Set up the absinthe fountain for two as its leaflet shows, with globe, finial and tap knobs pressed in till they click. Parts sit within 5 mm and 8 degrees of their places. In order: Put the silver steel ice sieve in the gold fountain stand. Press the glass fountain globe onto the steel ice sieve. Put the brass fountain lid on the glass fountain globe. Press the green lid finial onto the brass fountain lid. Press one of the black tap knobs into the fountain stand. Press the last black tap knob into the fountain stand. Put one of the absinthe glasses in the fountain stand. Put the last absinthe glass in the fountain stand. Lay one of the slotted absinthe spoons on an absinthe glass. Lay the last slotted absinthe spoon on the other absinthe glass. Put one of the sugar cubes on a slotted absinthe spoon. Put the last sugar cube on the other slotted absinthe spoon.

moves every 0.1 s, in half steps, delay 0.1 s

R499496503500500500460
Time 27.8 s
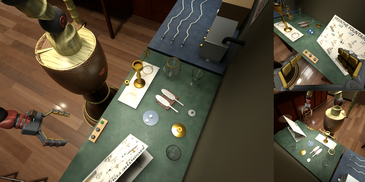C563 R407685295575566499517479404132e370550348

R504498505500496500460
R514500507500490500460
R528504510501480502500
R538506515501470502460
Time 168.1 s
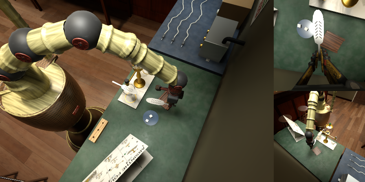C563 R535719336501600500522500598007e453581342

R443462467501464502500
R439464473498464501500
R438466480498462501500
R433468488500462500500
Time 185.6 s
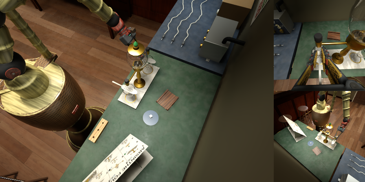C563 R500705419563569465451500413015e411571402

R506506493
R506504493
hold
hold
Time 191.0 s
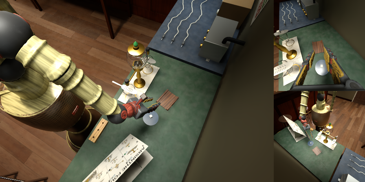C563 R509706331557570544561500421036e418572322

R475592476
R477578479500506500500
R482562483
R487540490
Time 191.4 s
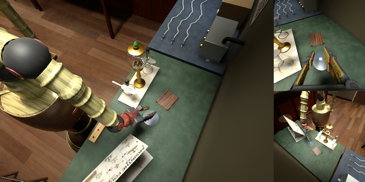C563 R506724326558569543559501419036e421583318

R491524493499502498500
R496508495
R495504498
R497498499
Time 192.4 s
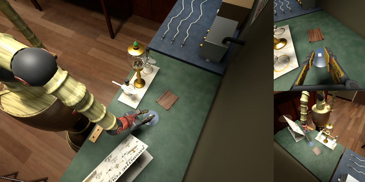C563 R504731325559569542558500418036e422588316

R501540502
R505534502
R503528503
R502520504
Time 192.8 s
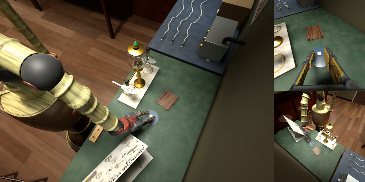C563 R505738325559569541556500417033e425595316

R499508503
hold
hold
R497496499498500501472
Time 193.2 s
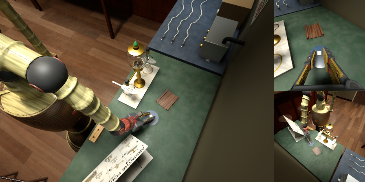C563 R506741326560569541556500417028e426598316

hold
R497496499500500500500
hold
hold
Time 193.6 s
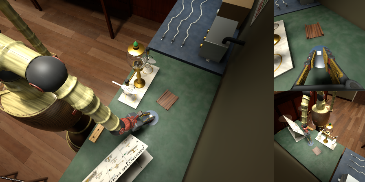C563 R506741326559570540556500417026e426597316

hold
hold
hold
hold
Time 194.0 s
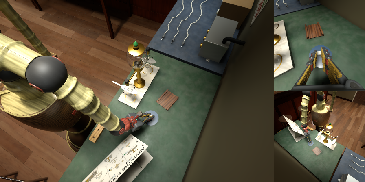C563 R506741326559570540556500417015e426597316

hold
hold
R497480499
R496460500
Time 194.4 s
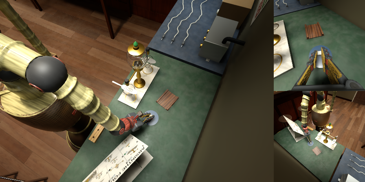C563 R506741326559570540556500417015e426597316

R490438502500498500500
R478428509500494500500
R457426515502486499500
R436428524502480499500
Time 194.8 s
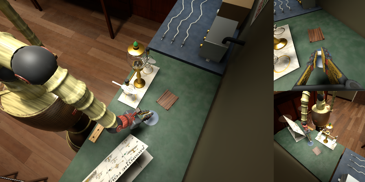C563 R503729327559570541558499419015e422588318

R424432526502476499500
R421432528503474501500
R419434529503472501500
R420434530501472502500
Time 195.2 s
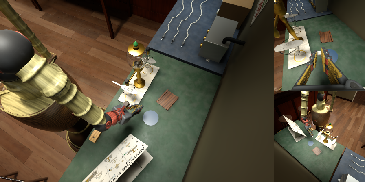C563 R488715332552569550570499429015e413574319

R418436531501472502500
R421438534503472501500
R432448545503472501500
R452462552501476502500
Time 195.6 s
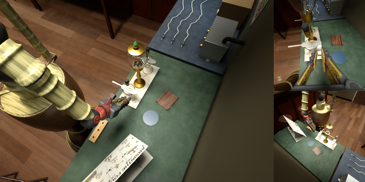C563 R471703339541570559582499443015e403562321

R481484553501484502500
R504504548
R514510533
R510506520
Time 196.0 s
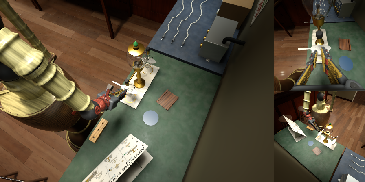C563 R469701350535570562587500451015e402559326

R501500508
R497498503
hold
hold
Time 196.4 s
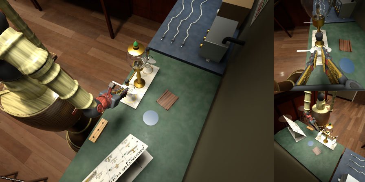C563 R470702352535570562587500451015e403560327

hold
hold
hold
R503504507
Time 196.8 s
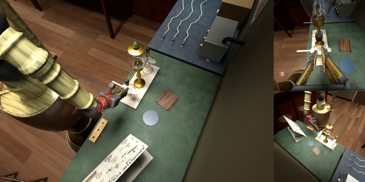C563 R470702352535570562587500451015e403560327

R508510514
R512516519
R514514518
R510512515
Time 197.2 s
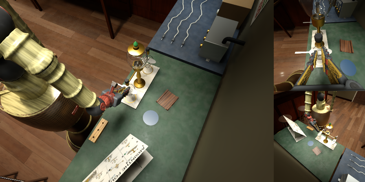C563 R472705355535570563587500451015e406562328

R505508513
R502506510
R501504508
R500502504
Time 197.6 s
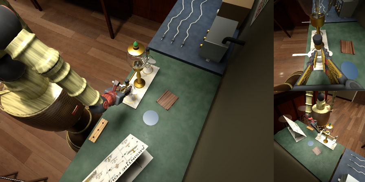C563 R474707358535570562587500451015e408564329

hold
hold
R497498499500500500513
hold
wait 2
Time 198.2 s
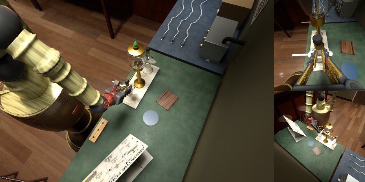C563 R475708358535570563587500451015e408565330

hold
hold
hold
hold
hold
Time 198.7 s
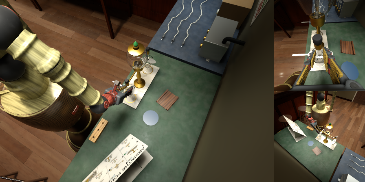C563 R475708358535570562587500451028e408565330

hold
R490488485
R481478469
R472466453
R464460443500498500540
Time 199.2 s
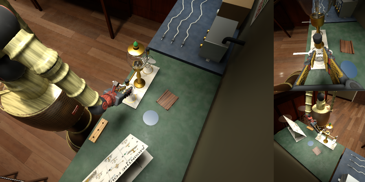C563 R473706355535570562587500451028e406563328

R461450436498498501540
R460442432497500503540
R459434430495500504540
R459430430493498505540
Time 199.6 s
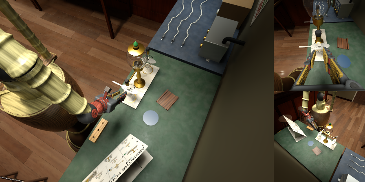C563 R466696342535570562587499451028e398555324

R461430431493498505540
R464434437493498505540
R467444446493498505540
R474456457495500504540
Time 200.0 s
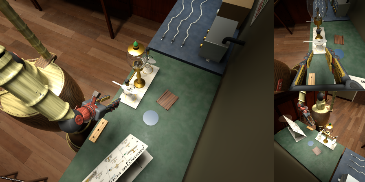C563 R458682328533574558587499451052e387546324

R482470471497500503540
R491480482499498503540
R494488491499498503540
R497494497498500501540
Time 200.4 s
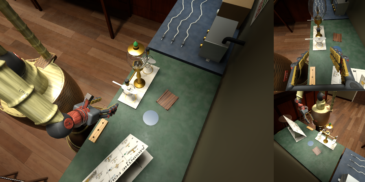C563 R454676321532576556587500451087e382542325

R497496499500500500536
hold
hold
hold
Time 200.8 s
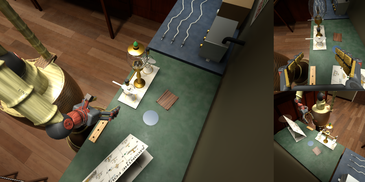C563 R454675321531576556587500451122e382542325

hold
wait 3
R499496503
hold
R498498501
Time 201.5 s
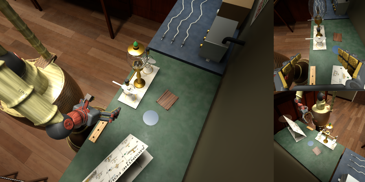C563 R454675321531576556587500451132e382542325

hold
hold
hold
hold
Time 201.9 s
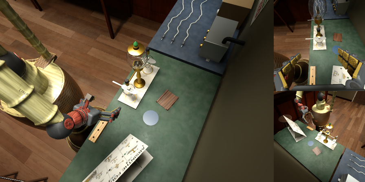C563 R454676321531576556587500451132e382542325

hold
hold
hold
hold
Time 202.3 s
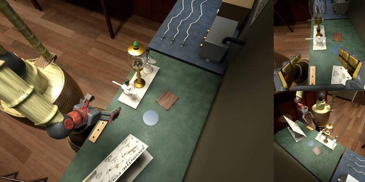C563 R454675321531576556587500451132e382542325

hold
hold
hold
hold
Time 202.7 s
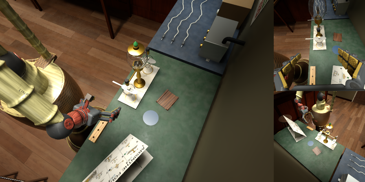C563 R454675321531576556587500451132e382542325

done
